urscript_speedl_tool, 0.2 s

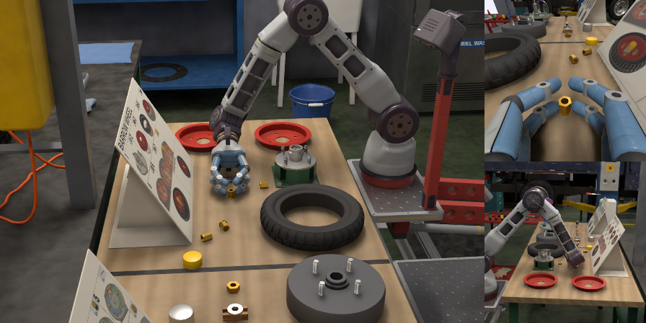R -39 834 1471, 6 31 -95, -100 -1 -7, 8, tips 18 -12 146, 18 12 146, -18 16 146, -18 -17 146. Base. Camera 866, 0 46 89, 100 1 0

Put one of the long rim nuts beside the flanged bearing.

speedl(in_tool([0.000, 0.000, 0.000, 0.00, 0.00, 0.00]), a=5)
rq_move(193)
set_thumb([0.000, -0.016, 0.001])
set_index([0.000, 0.013, 0.000])
set_middle([0.000, 0.011, 0.002])
set_ring([0.000, -0.011, 0.000])
set_base([0.000, 0.000, 0.00])
